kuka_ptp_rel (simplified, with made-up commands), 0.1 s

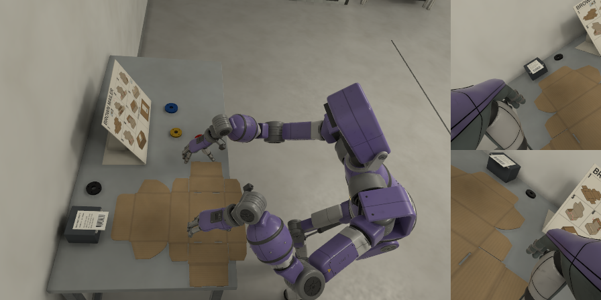R joints 79 26 -26 84 31 -91 19, 636 -216 877, -13 0 -99, 99 2 -13, 96, tips 15 -12 123, 21 106 124, 4 106 125, -13 107 122. L joints 99 36 -34 95 51 -101 33, 607 195 1056, -2 -9 -100, -100 4 2, 96, tips 15 12 123, 21 -106 124, 4 -106 125, -13 -107 122. Torso joints 374. Base. Camera 684 690 2054, -11 -63 -77, -99 4 11

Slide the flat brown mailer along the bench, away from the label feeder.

R: PTP_REL {A1 -0.11, A2 0.01, A3 -0.01, A4 0.01, A5 -0.01, A6 0.07, A7 0.01}
L: PTP_REL {A1 -4.27, A2 -1.52, A3 1.83, A4 -1.69, A5 -4.01, A6 1.79, A7 -2.57}
